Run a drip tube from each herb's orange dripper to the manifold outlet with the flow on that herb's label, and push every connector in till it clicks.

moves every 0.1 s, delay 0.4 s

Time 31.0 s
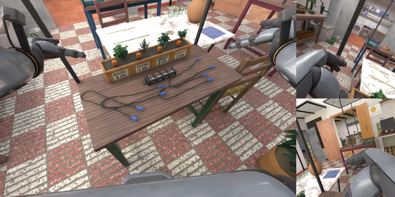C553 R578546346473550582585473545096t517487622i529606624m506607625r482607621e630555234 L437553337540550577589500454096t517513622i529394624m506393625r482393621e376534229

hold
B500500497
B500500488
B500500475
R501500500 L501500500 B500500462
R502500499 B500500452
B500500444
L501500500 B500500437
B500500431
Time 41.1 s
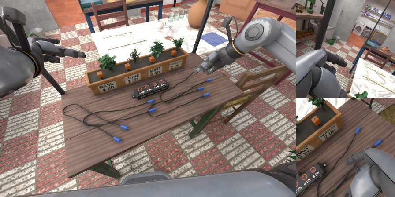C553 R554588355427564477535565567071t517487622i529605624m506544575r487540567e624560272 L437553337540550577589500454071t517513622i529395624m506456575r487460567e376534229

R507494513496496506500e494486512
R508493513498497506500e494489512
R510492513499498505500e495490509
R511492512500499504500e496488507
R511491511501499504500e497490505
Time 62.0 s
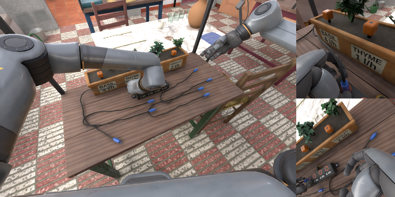C553 R563578371419538454502579562013t518526608i526567609m506544575r487540567e615544289 L489622359517587546599485494016t516477608i526434609m506456568r487459561e432543307

L496493490m500500501r500500501
L492489484499501501500
L488484479498503502500
L483477477496506504500
L478471476493508506500
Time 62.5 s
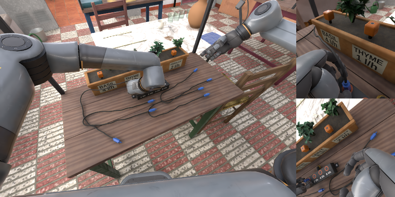C553 R563578371419538454502579562013t518526608i526567609m506544575r487540567e615544289 L489621357517587546599485494014t517475608i526433609m506456574r487460566e431542306

L474468476491511507500
L471467477490513509500
L467474479490513510500
L462485481490513509500
L457498484489513509500
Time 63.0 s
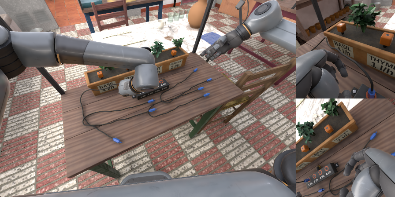C553 R563578371419538454502579562013t518526608i526567609m506544575r487540567e615544289 L481610346515591539598490486014t517475608i526433609m506456575r487460567e421533302

L454507487489514510500
L452512488490514510500
L452515488490513509500
L455519488490513509500
L459522489490513509500
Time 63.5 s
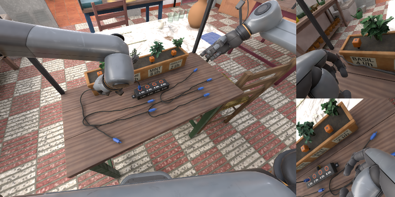C553 R563578371419538454502579562013t518526608i526567609m506544575r487540567e615544289 L461600334507598519593501463014t517475608i526433609m506456575r487460567e404523289

L466527490490512509500
L474529491492511508500e493505494
L483523494494508505500e498503499
L490515496496505503500
L496507498
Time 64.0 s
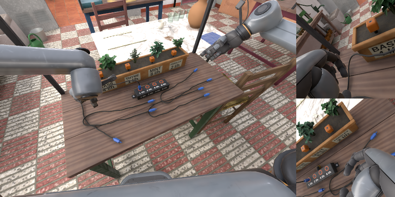C553 R563578371419538454502579562013t518526608i526567609m506544575r487540567e615544289 L436609326492600499579506439014t517475608i526433609m506456575r487460567e390524273

L499502499500501501500
hold
hold
L502508501499500501500
L504517503499500503500
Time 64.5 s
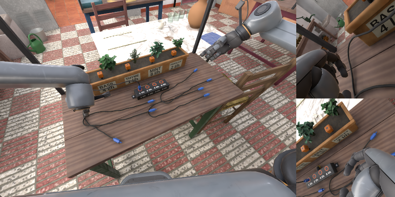C553 R563579371419538454502579562013t518526608i526567609m506544575r487540567e615544289 L426620323482598490570506429014t517475608i526433609m506456575r487460567e388526272

L504522503499500503500
L504522502499500503500
L502517501
L500510500
L500505499
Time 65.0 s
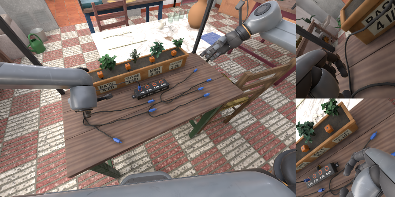C553 R563579371419538454502579562013t518526608i526567609m506544575r487540567e615544289 L427624324480597490569507428014t517475608i526433609m506456575r487460567e390528276

Lt501500500
hold
Lt501500501
hold
Lt501496501i500505500
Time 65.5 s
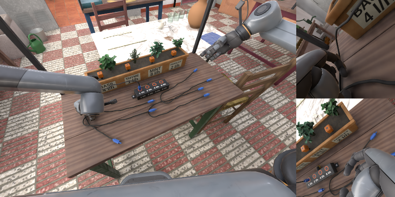C553 R563579371419538454502579562013t518526608i526567609m506544575r487540567e615544289 L428632324477597489569508428014t517475607i526433609m506456575r487460567e393533282

hold
Li500505500
Lt500497500i499505500
Li499505500
Li499505500
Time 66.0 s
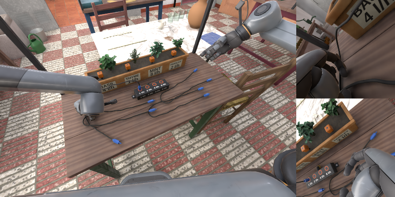C553 R563579371419538454502579562013t518526608i526567609m506544575r487540567e615544289 L428632324477597489569508428012t517474607i526433609m506456575r487460567e393533282

Lt501498500i500504500
Lt501497501i500504501
Lt501497501i500504501
Lt500496501i499504501
Lt500496500i499505500
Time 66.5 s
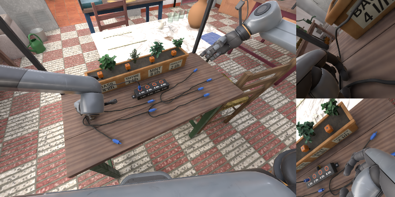C553 R563579371419538454502579562013t518526608i526567609m506544575r487540567e615544289 L428632324477597489569508428004t517470607i525442608m506456575r487460567e393533282

Lt500496500i500505500
Lt500496500
Lt500495500i499504499
Lt501497499i500503499
Lt501495497i500505497m500500497r500500497
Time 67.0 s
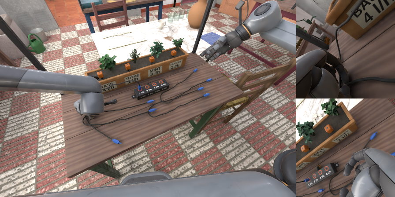C553 R563579371419538454502579562013t518526608i526567609m506544575r487540567e615544289 L428632324477597489569508428000t517466608i524448609m506456575r487460567e393533282

Lt501492496i499508495
Lm500500497r500500497
Lt501493497m500500497r500500497
Lm500500497r500500497
Lm500500497r500500497
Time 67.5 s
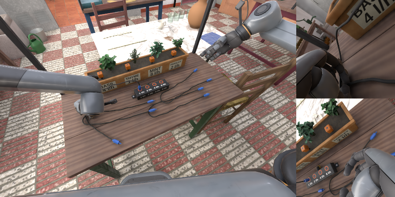C553 R563579371419538454502579562013t518526608i526567609m506544575r487540567e615544289 L428631324477597489569508428000t517464608i524449609m506456574r487460566e393533282

Lm500500497r500500497
Lm500500497
L498501499m500500497r500499497
L496502498m500500497
L491502495
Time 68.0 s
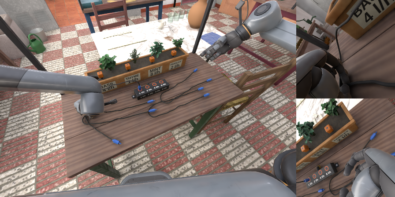C553 R563579371419538454502579562013t518526608i526567609m506544575r487540567e615544289 L428632324477597489569508428000t517464607i524450608m506456569r487460561e393533282

L483502492m500499498r500499499
L477502490
L474502489r500498499
L474502488
L473502489
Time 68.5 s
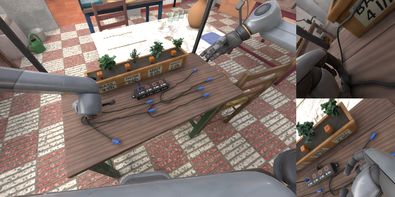C553 R563579371419538454502579562013t518526608i526567609m506544575r487540567e615544289 L425632323477597489569508428000t518464607i524451608m506456564r487459557e391532280

L473502489
L473502489
L476502489
L482502492
L488502494
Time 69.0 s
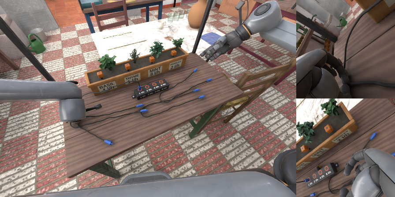C553 R563579371419538454502579562013t518526608i526567609m506544575r487540567e615544289 L412632318477597489569508428000t518464607i524451608m506455563r486457556e384530268

hold
hold
hold
R499502498501499498500
R499504496503498496500
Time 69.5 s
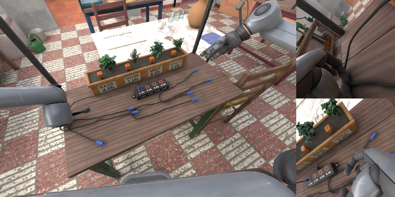C553 R563579371419538454502579562013t518526608i526567609m506544575r487540567e615544289 L403632314477597489569508428000t518464607i524451608m506455563r486457556e380529257

R499507494506497493500
R498511491508495490500
R497514489510494488500
R498515488511493487500
R498515487511493487500
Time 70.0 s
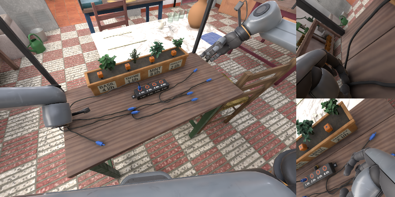C553 R563580370422543454504576564013t518526608i526567609m506544575r487540567e616543288 L403632314477597489569508428000t518464607i524451608m506455563r486457556e380529256

R498515487511493486500
R497515487510493486500
R497515488510493487500
R497515488511493487500
R498515487511494486500
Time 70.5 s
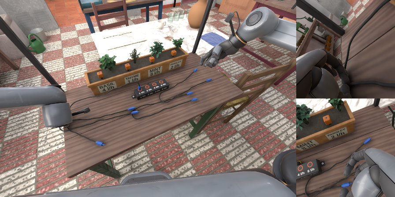C553 R563590363440568457511560579013t518526608i526567609m506544575r487540567e619539282 L403632314477597489569508428000t518464607i524451608m506455563r486457556e380529257

R497515487511493486500
R497515487511493487500
R497515487511493487500
R497516488510493487500
R497517490510494486500
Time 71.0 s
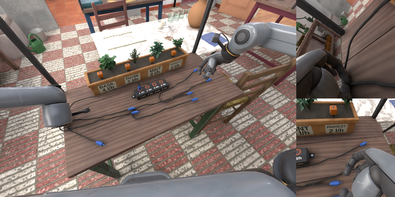C553 R563599357466588468514539591013t518526608i526567609m506544575r487540567e622535275 L403632314477597489569508428000t518464607i524451608m506455563r486457556e380529257

R497518491511494486500
R497518492511493487500
R498519494511493487500
R498518495510494487500
R498515496509495489500
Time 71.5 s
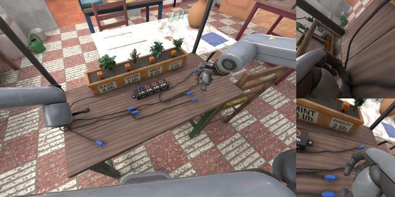C553 R563609351494599485509516598013t518526608i526567609m506544575r487540567e623533272 L403632314477597489569508428000t518464607i524451608m506455563r486457556e380529257

R498511498506496492500
R499507498504497495500
R500503499502499497500
R500501500
hold
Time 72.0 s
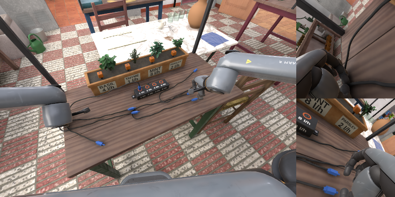C553 R563619348516599504499496600013t518526608i526567609m506544575r487540567e622536274 L403632314477597489569508428000t518464607i524451608m506455563r486457556e380529257

hold
R499502500501500497500
R498504499502500493500
R498506498504500488500
R497508497505500485500e490514522
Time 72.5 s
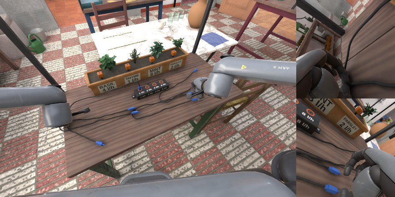C553 R563620348520598507497494600013t518526608i526567609m506544575r487540567e622537275 L403632314477597489569508428000t518464607i524451608m506455563r486457556e380529257

R496510497506501484500e488516525 Le501499502
R496510498506501484500
R498511498504500487500
R499512499502500492500
R500511500501500496500
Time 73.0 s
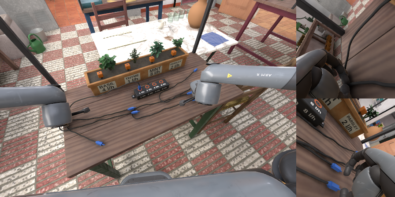C553 R563623347538591513495488599013t518526608i526567609m506544575r487540567e620541281 L403631314477597489569508428000t518464607i524451608m506455563r486457556e380529256

R500509500
hold
R500501500
hold
hold
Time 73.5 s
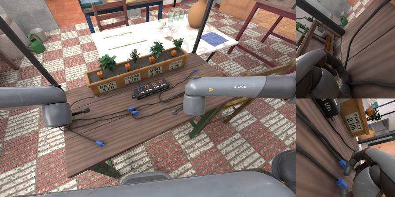C553 R563629347553583518493483598013t518526608i526567609m506544575r487540567e615550290 L403632314477597489569508428000t518464607i524451608m506455563r486457556e380529257

R500501500
R501502501
R502503501
R502504501
R502504501
R502504501
R499500500 L500500500
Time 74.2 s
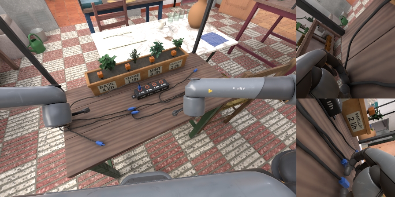C553 R563630347553583518493483598013t518526608i526567609m506544575r487540567e615551290 L403632314477597489569508428000t518464607i524451608m506455563r486457556e380529257

hold
hold
hold
hold
Rt500499500
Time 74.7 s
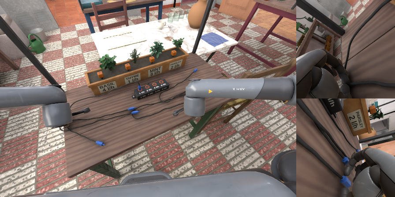C553 R564631347553583518494483598013t517526607i526567609m506544575r487540567e615551290 L403632314477597489569508428000t518464607i524451608m506455563r486457556e380529257

Rt500501500i500499500
R500501499t500505500i499495500 Lt501494498i500505497
R500503499 Lt500496498i500503498
R500504500i499495500 Lt500496499m500500501r500501502
Ri500495500 Lm500500502
